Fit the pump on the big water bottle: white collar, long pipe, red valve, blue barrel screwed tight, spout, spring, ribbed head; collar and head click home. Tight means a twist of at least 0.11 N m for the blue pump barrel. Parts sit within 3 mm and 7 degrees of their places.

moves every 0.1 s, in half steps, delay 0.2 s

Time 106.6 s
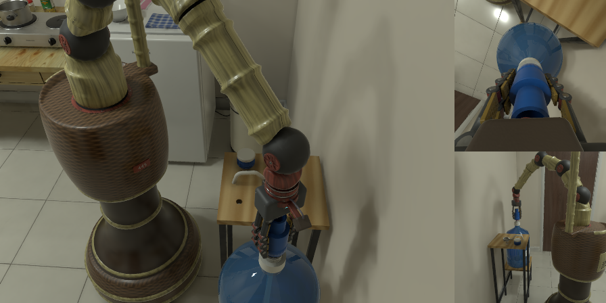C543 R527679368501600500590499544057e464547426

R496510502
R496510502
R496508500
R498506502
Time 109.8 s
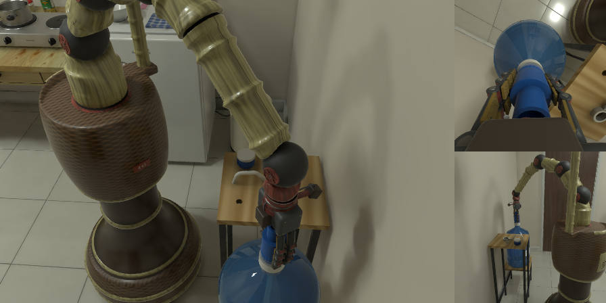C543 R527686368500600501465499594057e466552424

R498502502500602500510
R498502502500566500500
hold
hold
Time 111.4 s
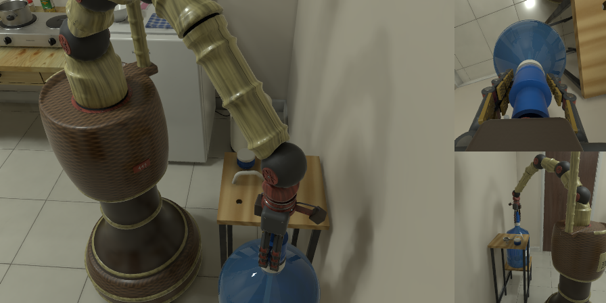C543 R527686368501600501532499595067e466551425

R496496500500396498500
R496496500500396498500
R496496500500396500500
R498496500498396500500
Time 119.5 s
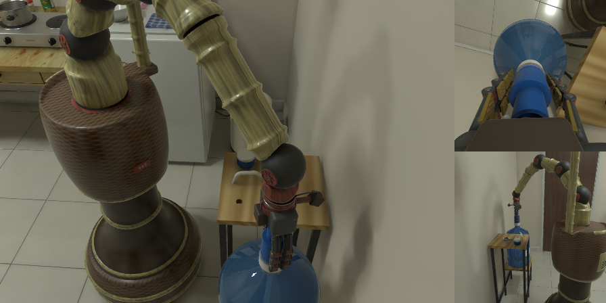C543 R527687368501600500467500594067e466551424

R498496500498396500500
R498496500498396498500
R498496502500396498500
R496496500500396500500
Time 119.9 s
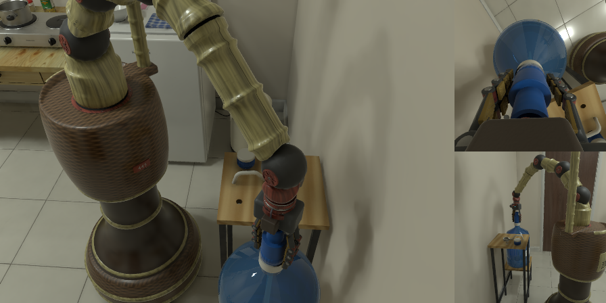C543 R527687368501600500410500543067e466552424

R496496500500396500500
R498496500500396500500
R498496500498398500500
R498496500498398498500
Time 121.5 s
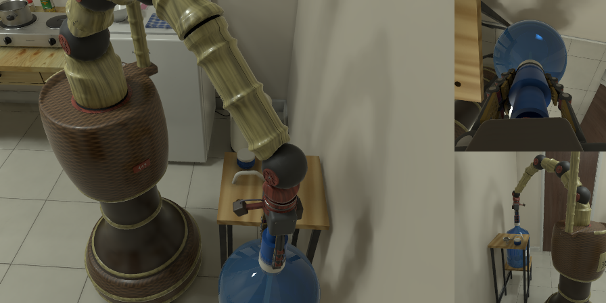C543 R527687368500600500506500400057e466552425

R498498502502608500500
R498498502502604500500
R498498502502588500500
R498496502500574500500
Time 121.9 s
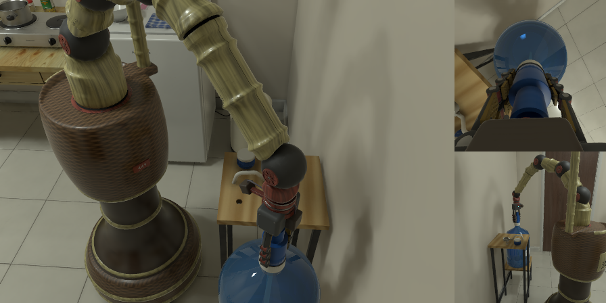C543 R527687368501600500441500419057e466552425

R498496500500568498500
R498496498500566498500
R498496500500566500500
R498496500500566500500
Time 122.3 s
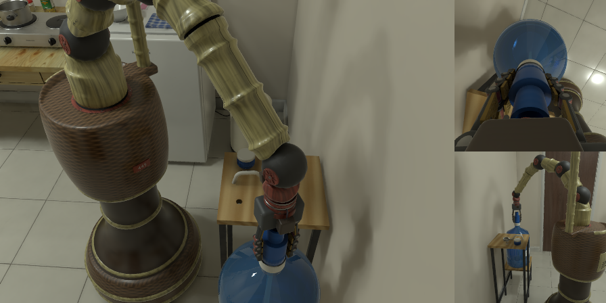C543 R527687368501600500403501474057e466552425

R498496498500566498500
R498496500502562498500
R498494502502540500500
R498492498500516500500
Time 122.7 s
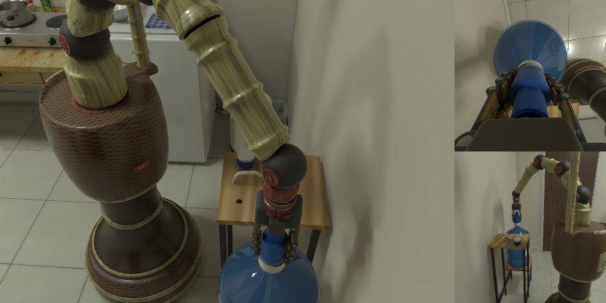C543 R527687368500600500401500516057e466552425

hold
Re506500492
hold
hold
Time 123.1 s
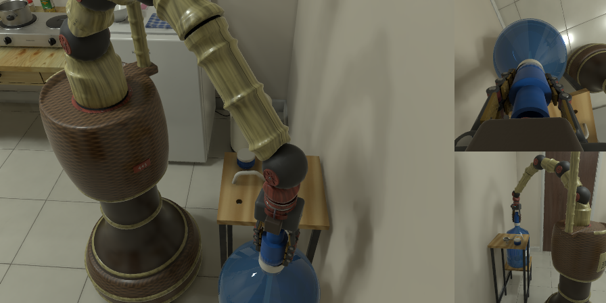C543 R527687368500600501408500538057e466552424

R496494498498500498506
hold
hold
R496496498500500500500
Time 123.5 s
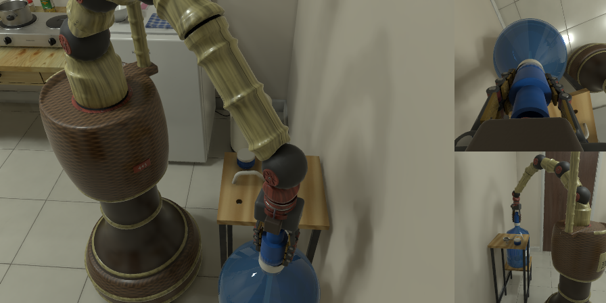C543 R527687368501600501408501538057e466551424

hold
hold
R498496502500500500505
R498496502
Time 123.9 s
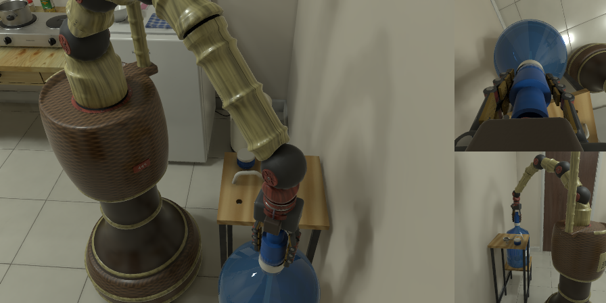C543 R527687368501600501408501539063e466552424

hold
hold
R498492500500498500504
R498468500500490500500
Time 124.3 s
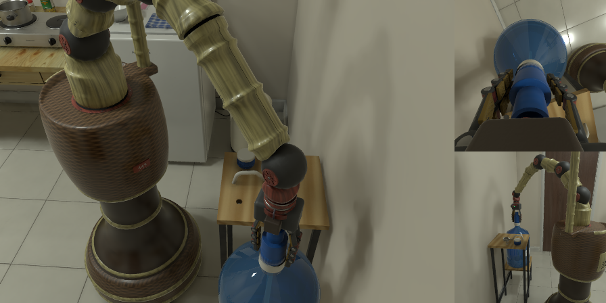C543 R527687368501600501408501539068e466552424

R498438500498478500500
R496412500498470500500
R496402502500466500500
R498396500500464500500
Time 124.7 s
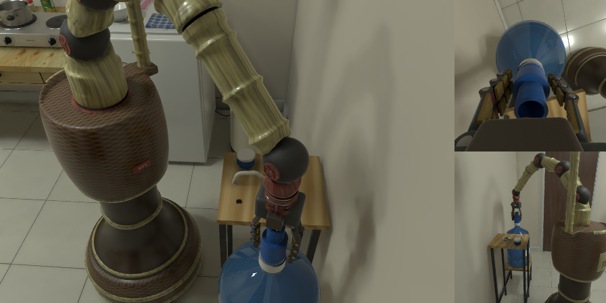C543 R527681368501600500405501531072e465548426

R498398502502462500500
R501410518502464500500
R507424538500466500500
R511454568500466502500
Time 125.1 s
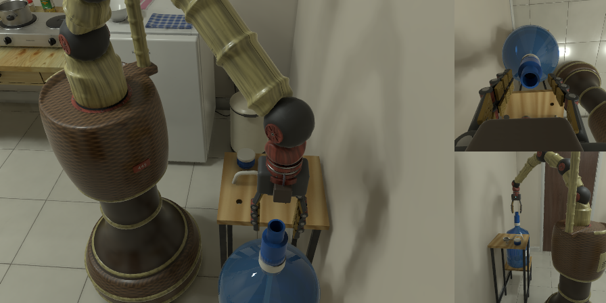C543 R527660368501600500400501504072e459538431

R515484589500464502500
R516510597500464500500
R516522593502464500500
R517532591502464500500
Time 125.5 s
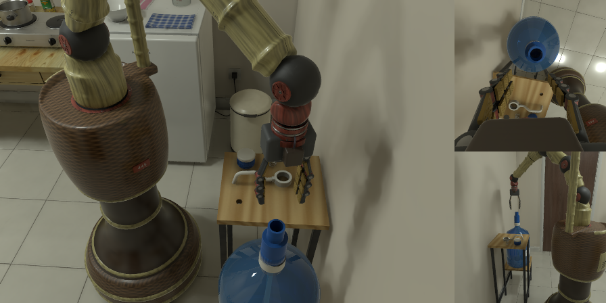C543 R529650379501600500402501482072e457530440

R517538589500464500500
R515542587500464500500
R513546587502462500500
R513548583502462498500
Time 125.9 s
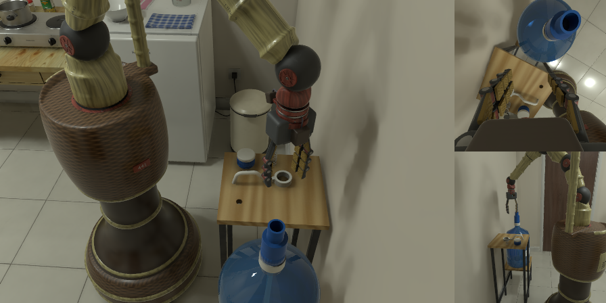C543 R534657401500600499412500453072e459529449

R513552581502464498500
R513554579500464500500
R513558577500464500500
R513562575502464498500
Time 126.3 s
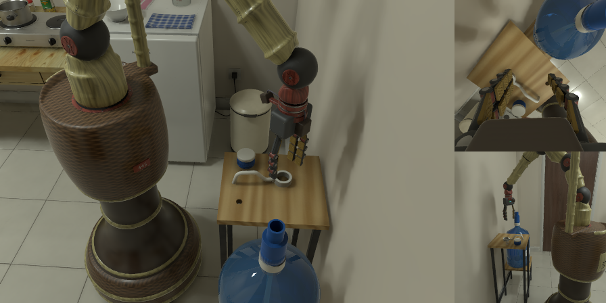C543 R537668420500600500429500430072e464531455

R511564570502462498500
R508570562500462500500
R508572554500466500500
R505568536502474498500
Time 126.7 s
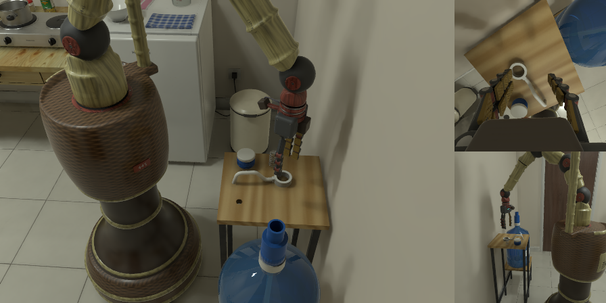C543 R540683436500600500451500413072e472537460

R501552514502484498500
R496526502
hold
R498494500500500498500
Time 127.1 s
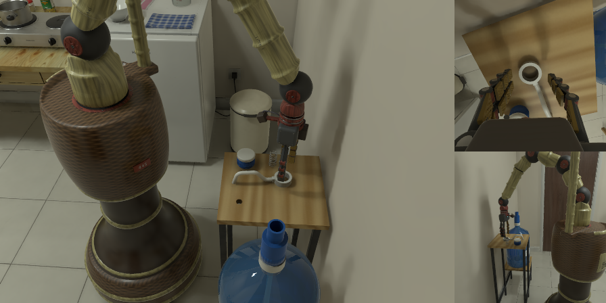C543 R542697444500600500469500405072e479545462

hold
hold
R498498500500494500500
R498502500500488500500
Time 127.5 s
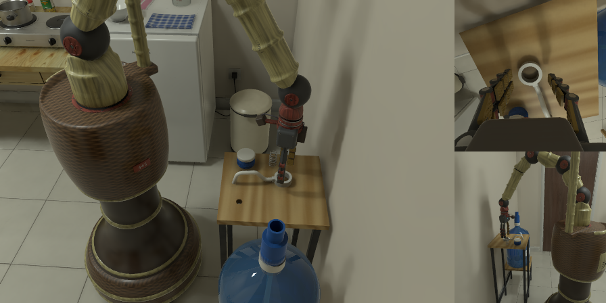C543 R542698444500600500470500405072e480546462

R498506500500486500500
R498510502500488500500
R498518502
R498524500500498498474
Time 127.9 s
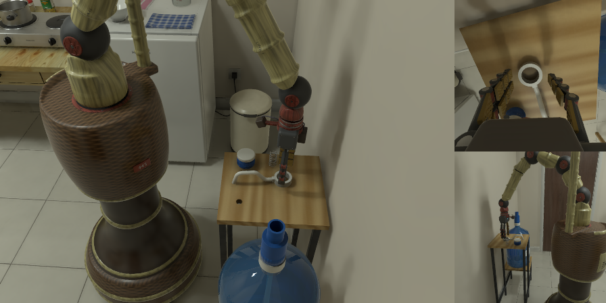C543 R542700444500600500476500403072e480547462

R498522500
R498512500
Re518508499
R496498500
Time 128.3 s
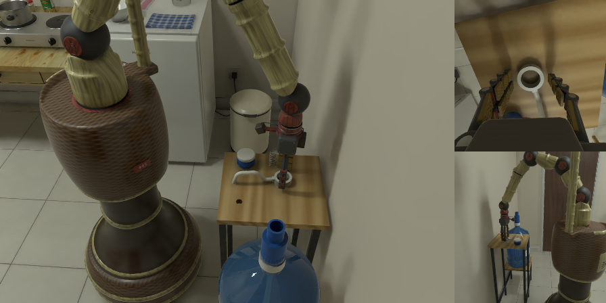C543 R542705444500600500479500402071e483550461

hold
hold
hold
R498498500500500500492
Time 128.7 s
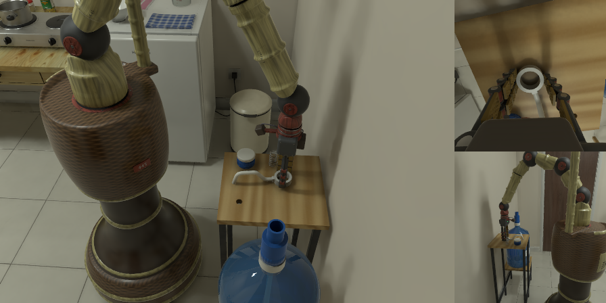C543 R542706444500600500479500402053e483550461

hold
hold
R498486500
R498472500
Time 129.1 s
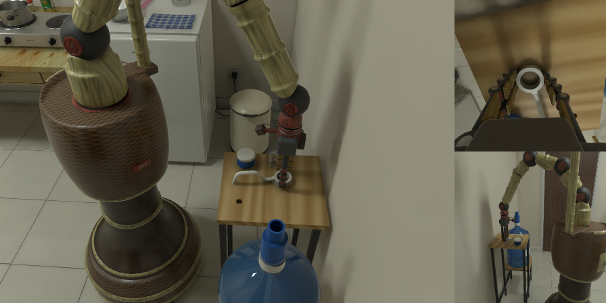C543 R542706444500600500479500402052e483550461

R498452500
R496442502
R498440502
R498450500
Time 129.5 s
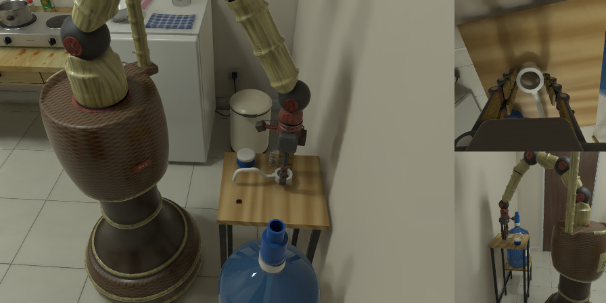C543 R542701444501600500479500402052e481547462

R498472500
R496490500
hold
hold
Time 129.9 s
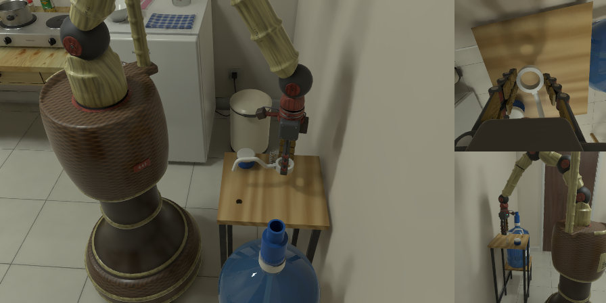C543 R542691444501600500479500402052e477541463

R493476480498502500500
R488454456
R485440433500504500500
R479438417
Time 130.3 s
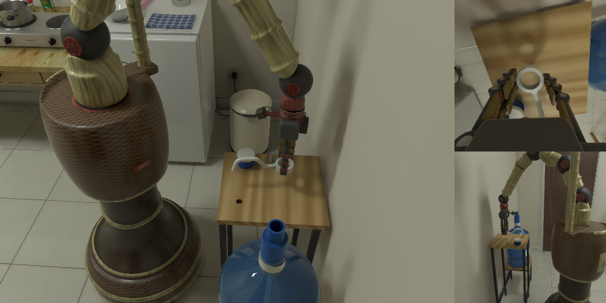C543 R541690442500600500479500402052e476540463

R480436407500504502500
R480440407500506502500
R480442407
R478442407498504502500
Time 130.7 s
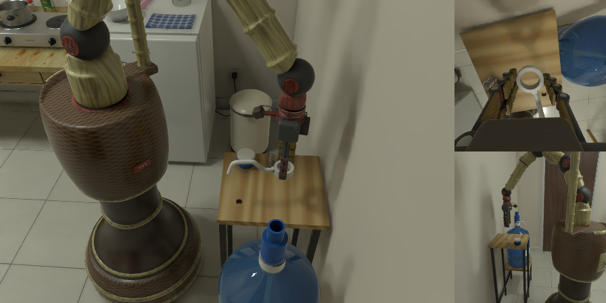C543 R539679428501600500477500403052e469534456

R478442405498504502500
R478444403498504500500
R478448403498504500500
R478450403498506500500
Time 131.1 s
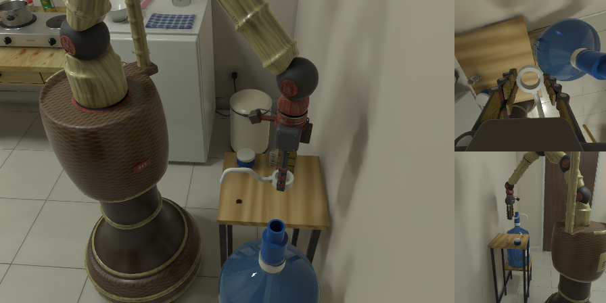C543 R534665405500600500473500404052e463532448

R478452401498506502500
R478454401
R479468413500504500500
R483484427
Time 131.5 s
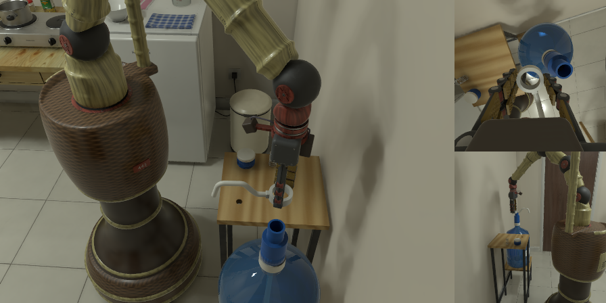C543 R530655384500600500470500405052e459532440

R488506457498502500500
R495520486
R498516500
R498502502
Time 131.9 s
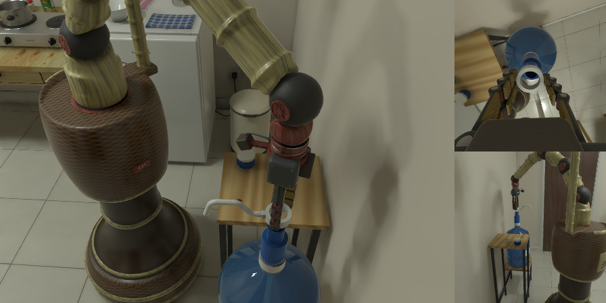C543 R527651369500600500468500405052e458535433

R496496502
hold
hold
hold
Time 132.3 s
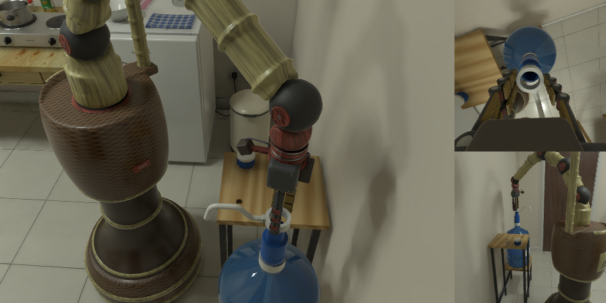C543 R527654368499600499468499405052e459536432

R498504498
R496512498
R496514498
R496512500500498498500
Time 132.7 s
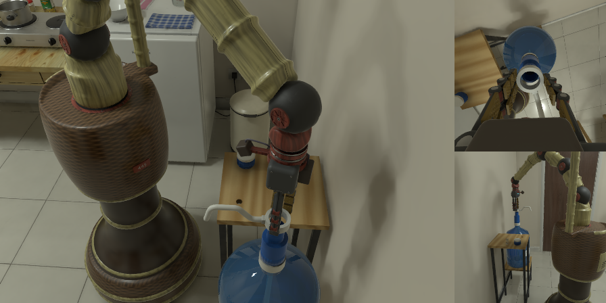C543 R527655368499600499468499405052e459537432

R496514502
R494516504502500500500
R494522502
R496530502
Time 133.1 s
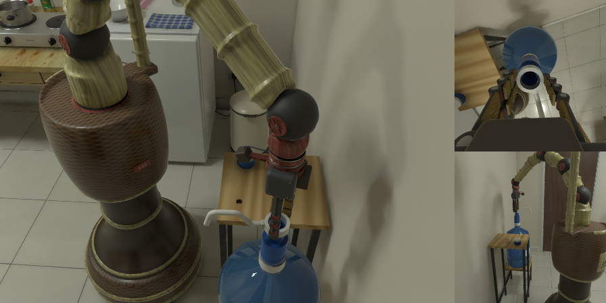C543 R527659368500600500469500405052e459538431

R496536502
R496540502
R494538502
R494536504
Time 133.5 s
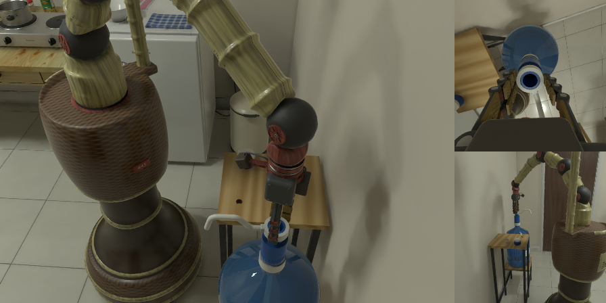C543 R527663368500600500468500405052e461540430

R494530504
R494526504
hold
hold
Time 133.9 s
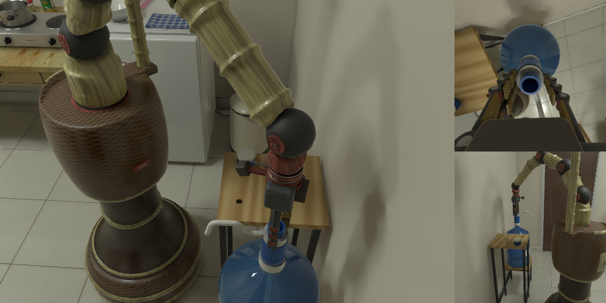C543 R527668368500600500468500405052e462542429

R494514502
R496508502
R496504502500500500500
R496500500
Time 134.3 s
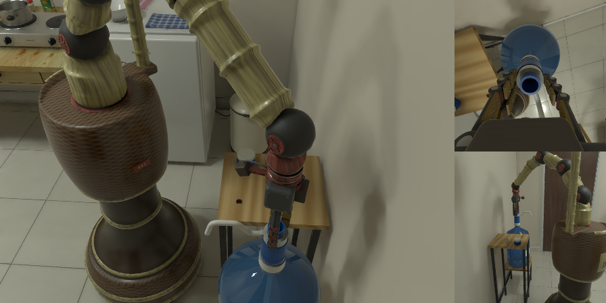C543 R527668368500600500468500405052e462543428

R498498500
hold
hold
R496498502500500500510
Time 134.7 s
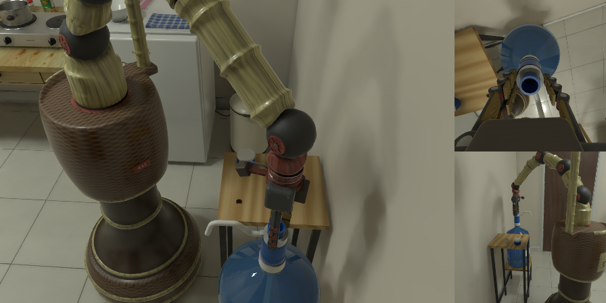C543 R527668368500600500468500405052e462543429

R496498502500500500507
hold
hold
hold
hold
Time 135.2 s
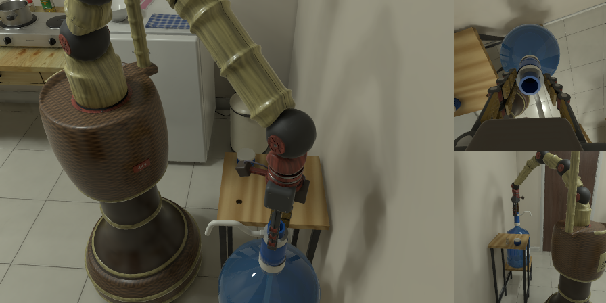C543 R527668368500600500468500405057e462542429

R498494500500500498504
hold
R496496500500500500500
hold
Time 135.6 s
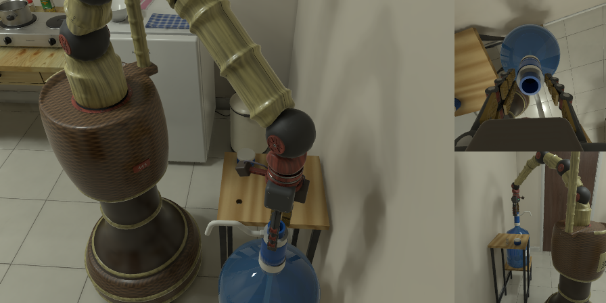C543 R527668368500600500468500405059e462542429

hold
hold
hold
hold
R498492500500500500504
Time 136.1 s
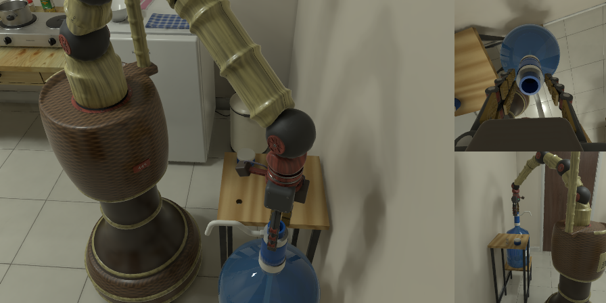C543 R527668368500600500468500405059e462542429

R498468500
R498442504
R497432518
R499444538500500500476
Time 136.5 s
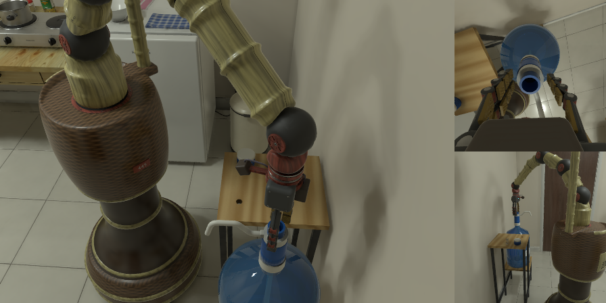C543 R527667368500600500468500405068e461541429

R505466568
R508488596
R510506608
R508514610
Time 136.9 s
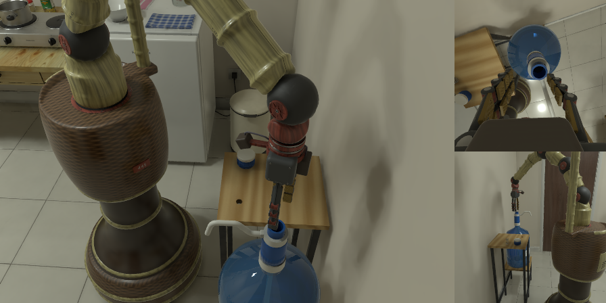C543 R528655376500600500468500405068e458534437

R506520608
R506524606
R506528604
R508530604
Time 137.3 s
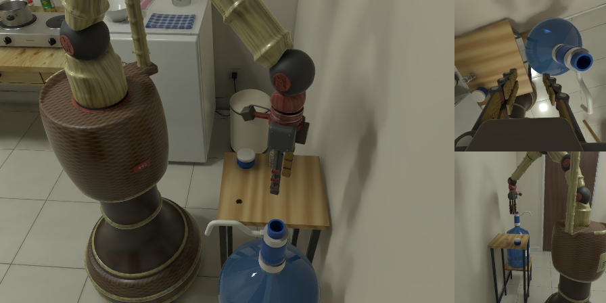C543 R530658400500600499468499405047e458528448

R508532604
R506536604
R506538602
R508540602
